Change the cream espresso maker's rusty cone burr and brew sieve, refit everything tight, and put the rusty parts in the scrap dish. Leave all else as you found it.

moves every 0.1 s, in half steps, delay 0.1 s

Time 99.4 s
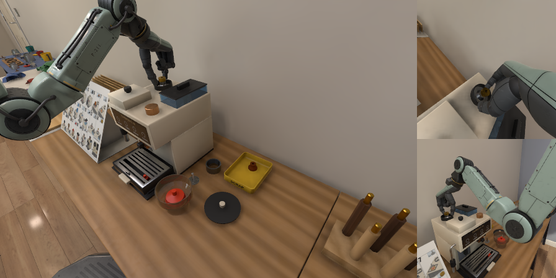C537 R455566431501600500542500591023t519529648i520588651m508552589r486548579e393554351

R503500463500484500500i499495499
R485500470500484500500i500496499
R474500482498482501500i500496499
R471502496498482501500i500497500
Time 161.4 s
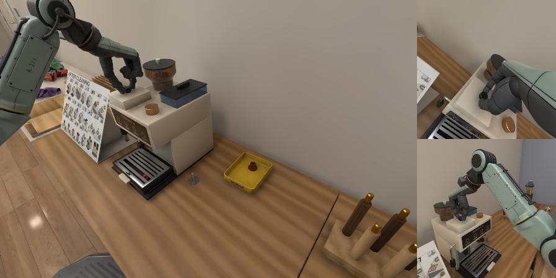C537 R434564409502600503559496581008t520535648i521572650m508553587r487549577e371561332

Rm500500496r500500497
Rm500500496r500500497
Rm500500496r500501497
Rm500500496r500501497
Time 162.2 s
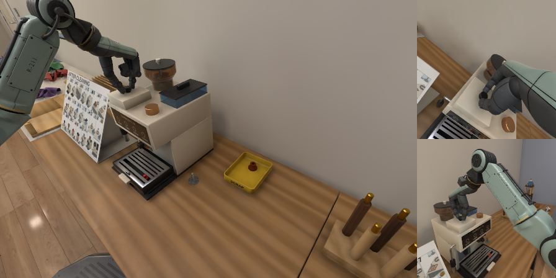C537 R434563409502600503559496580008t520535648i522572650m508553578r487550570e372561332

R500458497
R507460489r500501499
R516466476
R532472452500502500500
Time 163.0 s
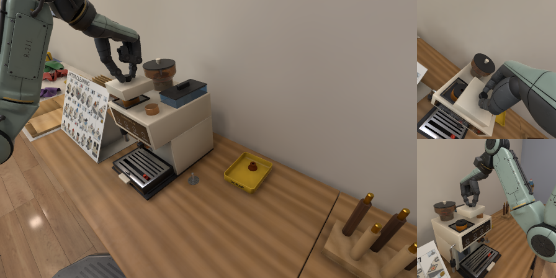C537 R443550394502600504560496580008t520536648i522572650m508554576r486551568e381559335

R558502411
R557504410497504500500
R557508410497504500500
R557514410497504500500
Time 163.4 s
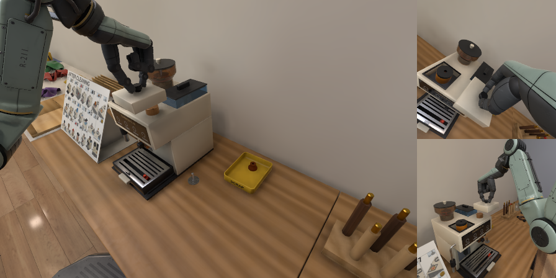C537 R456550375502600504562496578008t520536648i522572650m508554576r486551568e386559331

R558516411
R555522417499504498500
R549528425
R534532445
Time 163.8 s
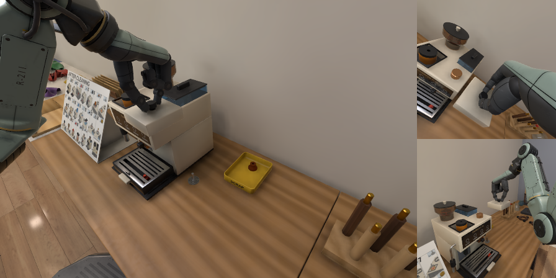C537 R469553355502600504564496577008t520536648i522572650m508554576r486551568e391558325

R521536466t504522493
R510552484
R502564496
R498570501
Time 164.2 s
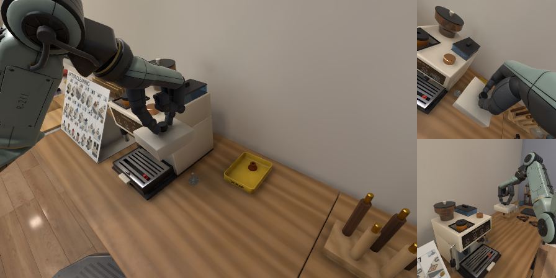C537 R474563346502600504564496577008t521536648i522572650m508554576r486551568e389558323

R498568501
R500566500
R500564500
R498562501
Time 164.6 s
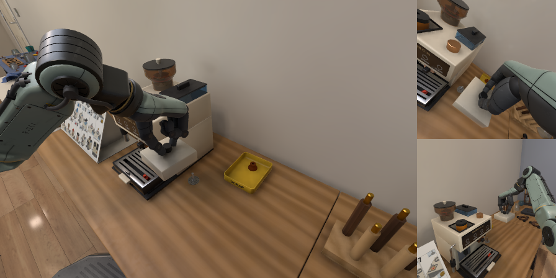C537 R474578346502600503564496576008t521536648i522572650m508554576r486551568e381560324

R498560501
R500558500
R500558500
R500556500
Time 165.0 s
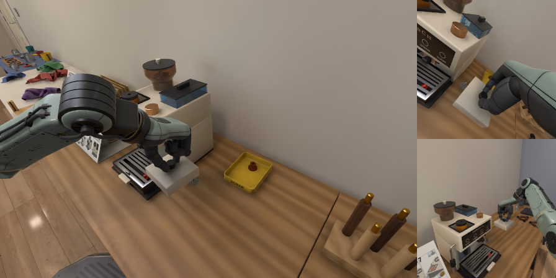C537 R474592346502600503564496576008t521536648i522572650m508554576r486551568e376561324

R499554498
R499550498
R498550501
R498548501
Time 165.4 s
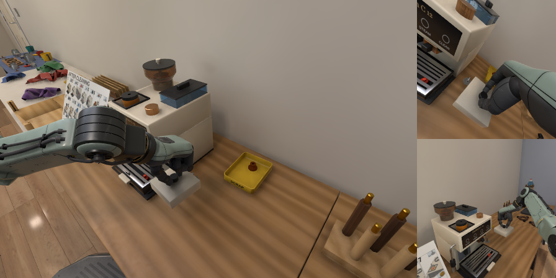C537 R474604346502600503564496576008t521536648i522572650m508554576r486551568e373561325

R500546500
R500544500
R500542500
R500538500
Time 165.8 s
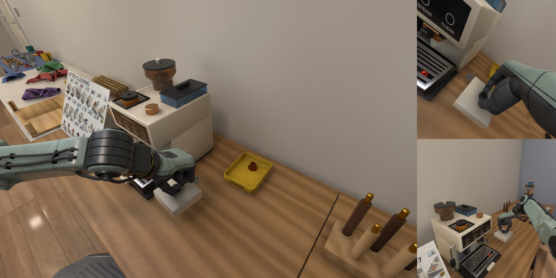C537 R474615346502600503564496576008t521536648i522572650m508554576r486551568e372561325

R500536500
R500534500
R500530500
R500526500
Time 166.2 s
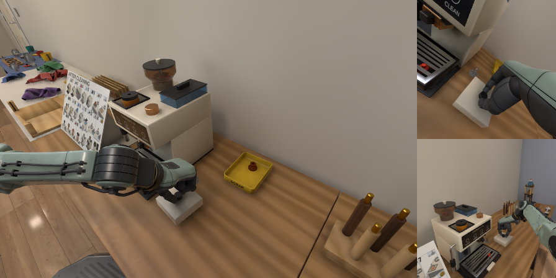C537 R474622346502600503564496576008t521536648i522572650m508554576r486551568e372561325

R500524500
R500518500
R500512500
R500506500
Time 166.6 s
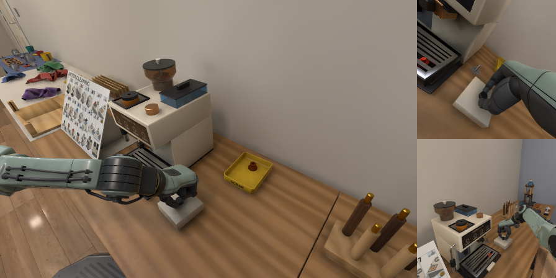C537 R474628346502600503564496576008t521536648i522572650m508554576r486551568e372561325

hold
hold
Rt502517495i502483494
R500502500t501506499i501494499
Rt500499500i500501500
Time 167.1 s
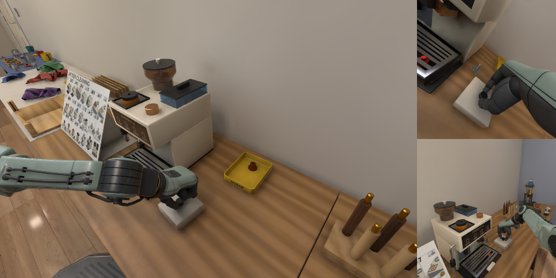C537 R474629346502600503564496576009t521535648i522572650m508554576r486551568e372561325

R498496501
R497484500t500499500
R500466500i500500499
R500446500t500498500i500502500
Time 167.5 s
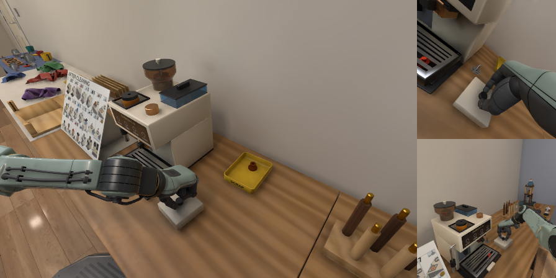C537 R474628346502600503564496576012t521533649i522574650m508554576r486551568e372561325

R498430501t500494500i499509500m500499503r500499503
R497414505t499491500i498512500m500500507r500498507
R495400510t499489500i498513500m500500507r500497508
R492394515500498503500t499489500i498512500m499500507r500498508
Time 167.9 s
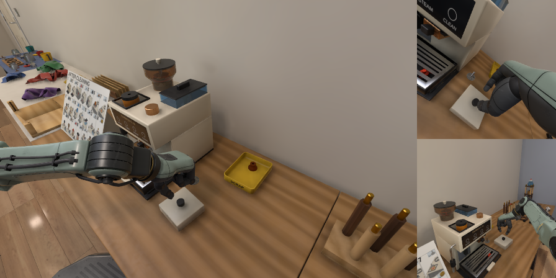C537 R474613347503600503564496576020t520528649i521582650m508553579r487550571e371561325

R487396519t499488500i499511500m499499506
R484398527501498502500t500488500i500511500m500499505r500500503
R479400534500496500500t500489500i500511500m500499503
R474404543m500500502r500500501
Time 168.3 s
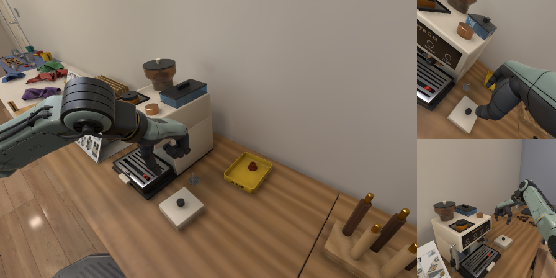C537 R471590351502600503564496577042t519514649i519596650m508553588r487548579e373561325

R470410551501498502500t500498500
R464418559
R458428567501496502500
R453440577
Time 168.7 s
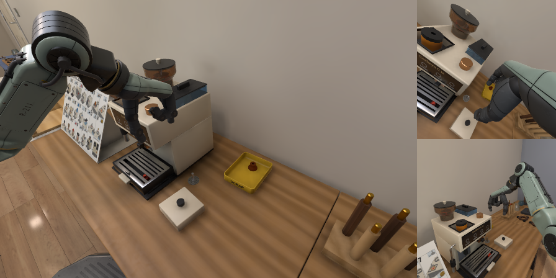C537 R464570362503600503563496578051t519508649i519604650m508553589r487548579e376561326

R449452582
R446466588501496502500
R443478590
R443490590501498502500
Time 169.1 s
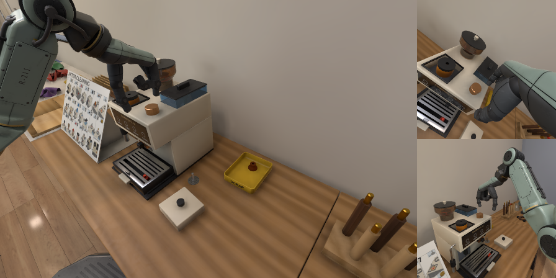C537 R453559379503600503561496579051t519508649i519604650m508553590r487548579e377560330

R443500590501498502500
R444506589
R448512584
R459516563503498500500
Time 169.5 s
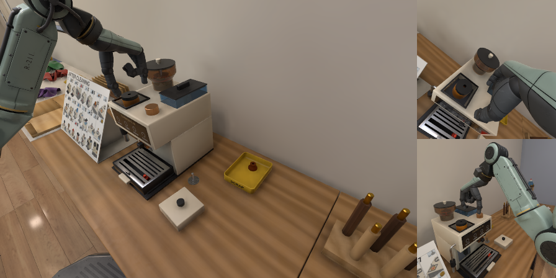C537 R440558399502600502560497580051t519508649i519604650m508553590r487548579e375560333

R474514543
R487506522
R497502505
hold
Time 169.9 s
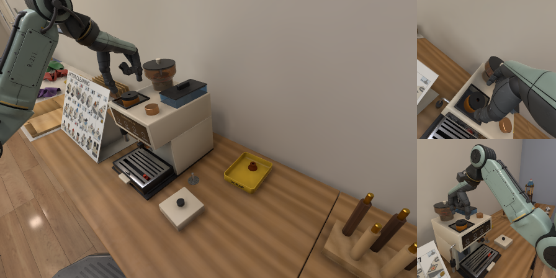C537 R434561410502600503559496580051t519508649i519604650m508553590r487548579e373561334

hold
R500520500t500503500i500499500
R499540498t500506500i500496500
R499542498
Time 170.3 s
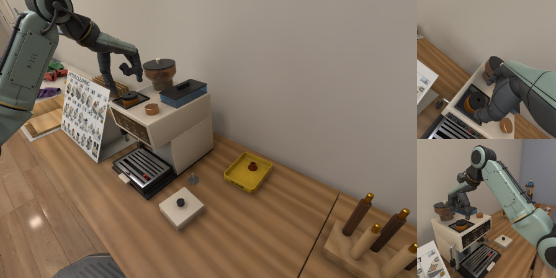C537 R434561410502600504559496580051t519508649i519604650m508553590r487548579e372561333

R500534500500500500500t500505500i500496500
R500520500t500504500i500495500
R500506500t500504500
Rt500504500i500495500
